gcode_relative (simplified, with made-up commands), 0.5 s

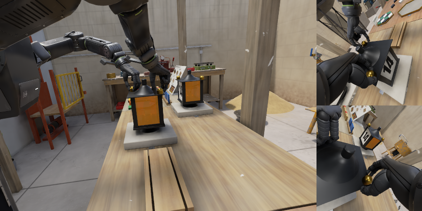R 547 -38 222, 0 0 -100, 90 43 0, 36, tips 12 15 104, 20 64 105, 5 64 105, -8 34 55, -18 33 50. L 473 106 222, 0 0 -100, -61 79 0, 16, tips 14 -25 104, 19 -53 105, 4 -53 104, -9 -35 47, -18 -35 43. Base. Camera 291 -609 339, 38 88 -28, 91 -41 -8

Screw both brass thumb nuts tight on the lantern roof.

T1 G91 G1 X0.0 Y0.0 Z0.0 A0.0 B0.0 C0.0 S36.6
T2 G91 G1 X-1.4 Y0.8 Z-0.1 A0.3 B0.3 C-20.6 S0.9
T2 M100 (thumb) -0.9 -0.1 0.0
